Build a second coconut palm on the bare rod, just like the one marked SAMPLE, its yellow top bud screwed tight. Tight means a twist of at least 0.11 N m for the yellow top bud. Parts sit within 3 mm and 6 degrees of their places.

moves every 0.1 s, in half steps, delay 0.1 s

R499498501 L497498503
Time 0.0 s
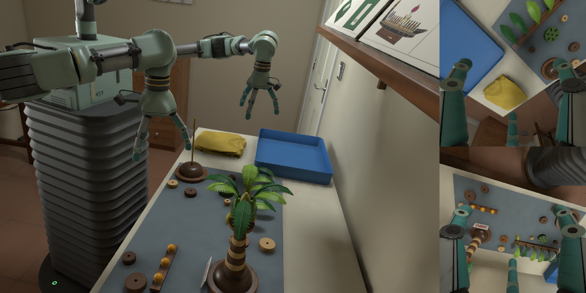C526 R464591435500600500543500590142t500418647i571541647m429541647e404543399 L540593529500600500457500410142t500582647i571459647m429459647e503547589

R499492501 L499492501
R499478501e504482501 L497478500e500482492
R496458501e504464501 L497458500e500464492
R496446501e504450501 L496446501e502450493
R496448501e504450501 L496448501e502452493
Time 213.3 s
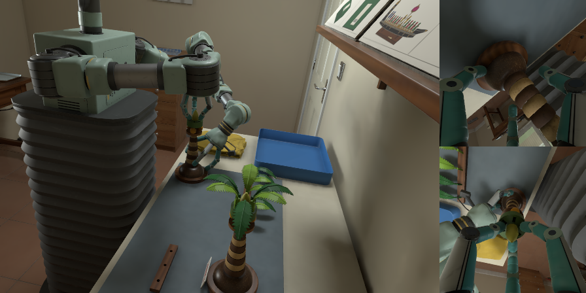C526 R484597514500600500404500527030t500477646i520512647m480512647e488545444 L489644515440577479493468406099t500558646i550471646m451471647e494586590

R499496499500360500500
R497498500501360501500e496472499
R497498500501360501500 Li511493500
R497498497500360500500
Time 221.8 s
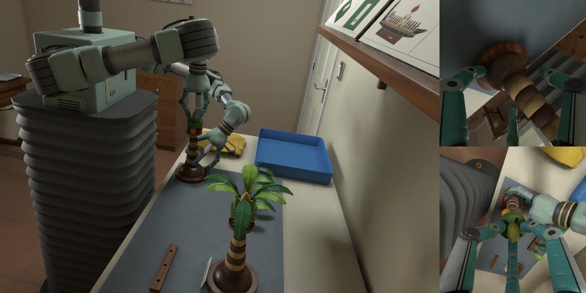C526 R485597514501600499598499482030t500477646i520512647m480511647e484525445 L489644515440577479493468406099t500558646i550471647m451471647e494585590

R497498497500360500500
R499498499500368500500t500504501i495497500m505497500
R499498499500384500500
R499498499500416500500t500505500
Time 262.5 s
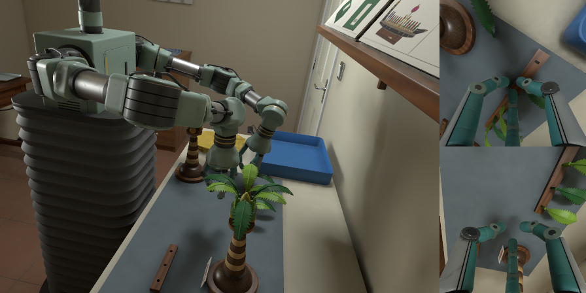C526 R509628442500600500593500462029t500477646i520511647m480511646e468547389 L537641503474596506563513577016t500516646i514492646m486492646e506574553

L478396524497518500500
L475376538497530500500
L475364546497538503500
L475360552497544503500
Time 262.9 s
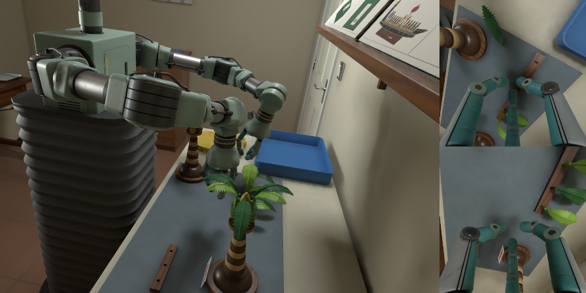C526 R509628442500600500593500462029t500477646i520511647m480511646e468547389 L534625507475597507569513571016t500516646i514492646m486492646e508563561

L477360553496546504500
L477370551496544504500
L478384544499538504500
L481408535499530504500
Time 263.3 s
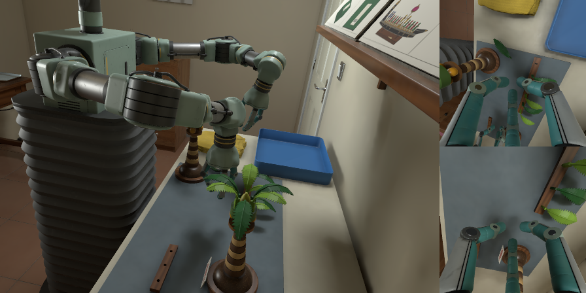C526 R509628442500600500593500462029t500477646i520511647m480511646e468547389 L530601516476596511586516549016t500516646i514492646m486492646e506545570

L486434525500522503500
L491462514
L496482507500506500500
hold
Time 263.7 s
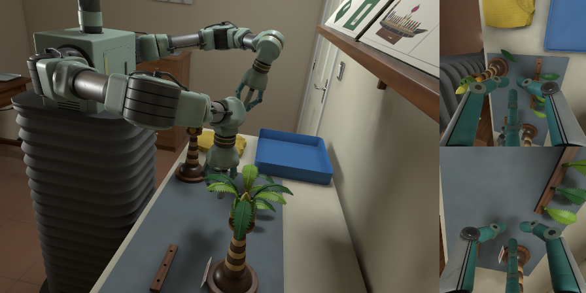C526 R509628442500600500593500462029t500477646i520511647m480511646e468547389 L528588521477596514592517535016t500516646i514492646m486492646e504535573

hold
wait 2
R497500506503502500500
R496506513506504500500
R493514524511506500500e503516503
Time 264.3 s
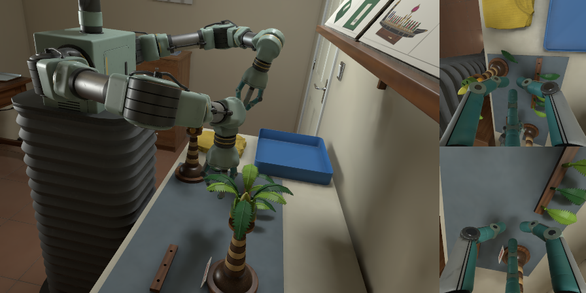C526 R509628443500600500593500462029t500477646i520511647m480511646e468547389 L528588521477596514592517535016t500516646i514492646m486492646e504534573

R491520537518508502500e504518504
R488524548524510502500e504524501
R488526559530514502500e503528500 Le504504493
R485528568535520502500e503534500
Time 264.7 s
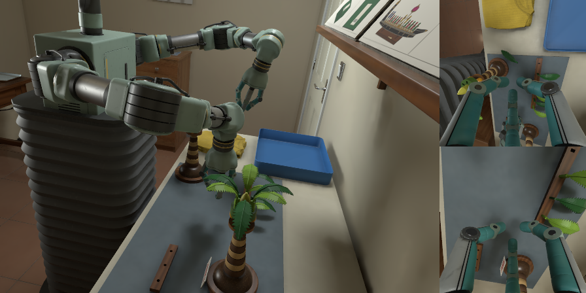C526 R508631448499600509591504458029t500477646i520511647m480511646e469550389 L528588521477596514592517535016t500516646i514492646m486492646e504534573

R481534578540524506500e503540503
R482526585545528509500e500540500
R483522592549532511500e501546504
R483518595552538513500e497548500
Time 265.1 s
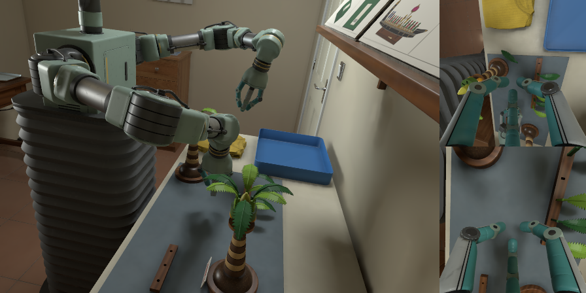C526 R505637462499595532584518449029t500477646i520511647m480511646e469555389 L528588521477596514592517535016t500516646i514492646m486492646e504535573

R485510593555544516500e497550503
R489504589555548519500e494550500
R495500583555550522500e494554503
R500494578556552523500e493558504
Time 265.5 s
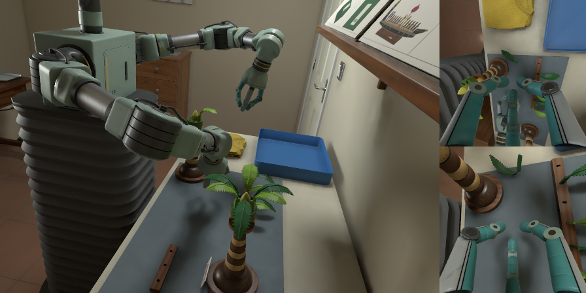C526 R503639480502580560566544439029t500477646i520511647m480511646e468563389 L528588521477596514592517535016t500516646i514492646m486492646e504535573

R506490567556554526500e490554501
R512488555555556528500e487556501
R516488543551556529500e486554500
R519488531548554529500
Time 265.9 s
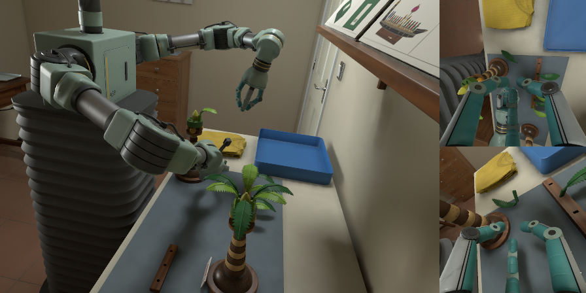C526 R505638493515557581537573442029t500477646i520511647m480511646e467571390 L528588521477596514592517535016t500516646i514492646m486492646e504535573

R521492519545552526500
R523494509541550525500e484548501
R521496502536546523500e487540504
R520498497532542522500e490532504
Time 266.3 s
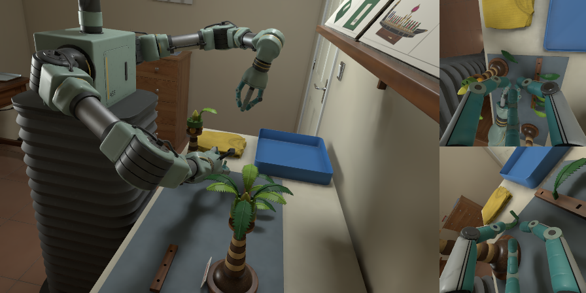C526 R510636497534538586506591458029t500477646i520511647m480511646e465580390 L528588521477596514592517535016t500516646i514492646m486492646e504535573

R516502493528536517500e487534504
R513502490522530514500e490528504
R510502490517524512500e491524503
R507502490511518509500e494518503
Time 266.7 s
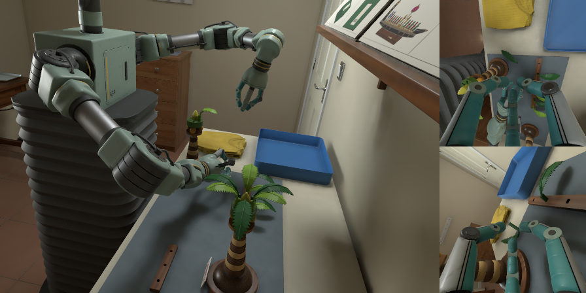C526 R514636496550528582486596476029t500477646i520511647m480511646e463584390 L528588521477596514592517535016t500516646i514492646m486492646e504535573

R503500494507512504500e497512503
R500498497504506501500
hold
hold
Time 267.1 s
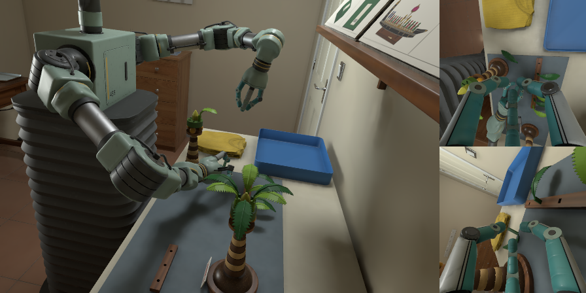C526 R515637494556525579480597483029t500477646i520511647m480511646e462587390 L528588521477596514592517535016t500516646i514492646m486492646e504535573

hold
hold
R494502525494502506500t500501499i498499499m502499499
R489506549487502510500t500504499i495497498m505497498
R485510573483502514500t500501499i498499499m502499499
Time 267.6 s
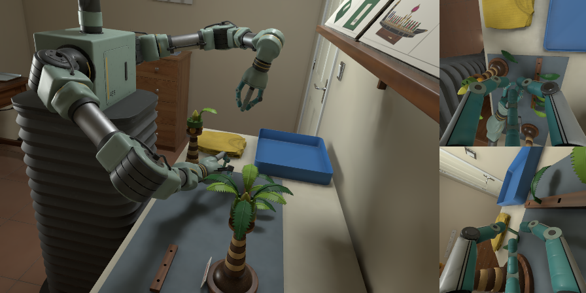C526 R515637495556526579480596483029t500478646i519511646m480511646e463586391 L528588521477596514592517535016t500516646i514492646m486492646e504535573

R486516578479502515500t500503499i496498498m504498498
R489520578481502512500t500498501i502501501m498501501
R493520571484502510500
R498518555i503502502
